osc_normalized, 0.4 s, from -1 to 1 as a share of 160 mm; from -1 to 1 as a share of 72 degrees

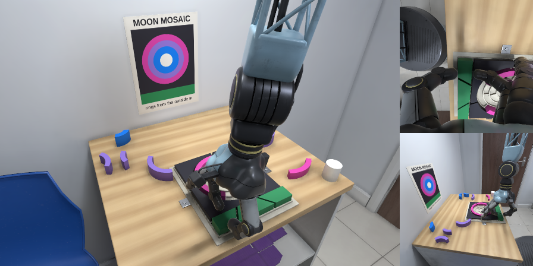R 467 59 38, 2 15 -99, 98 17 4, 32, tips 0 -30 158, 30 110 169, 0 25 160, -30 109 170. Base. Camera 161 209 470, 80 -25 -55, -30 -95 -1

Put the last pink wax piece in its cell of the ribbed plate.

[0.041, -0.135, 0.132, -0.008, 0.004, -0.189, 0.52, 0.000, 0.007, -0.001, 0.000, 0.060, -0.046, 0.000, 0.008, 0.000, 0.000, 0.046, -0.039, 0.000, 0.000, 0.000]
